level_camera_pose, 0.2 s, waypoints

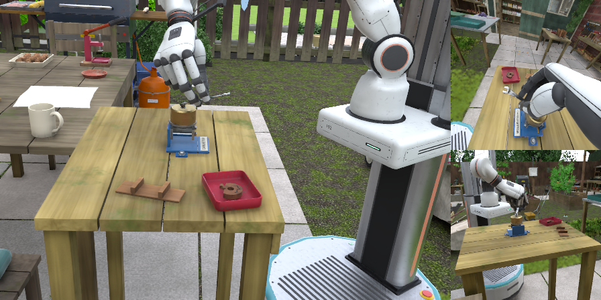R -37 334 1079, 38 91 -16, -27 -5 -96, 7, tips 21 52 176, 34 80 178, 9 79 178, -14 61 80, -31 60 72. Base. Camera 477, 2 40 91, 100 -6 0
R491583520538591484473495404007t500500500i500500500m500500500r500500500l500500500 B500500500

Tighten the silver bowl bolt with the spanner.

R491584520537592485473495404000t501509498i499496499m500496498r499500499l501499500
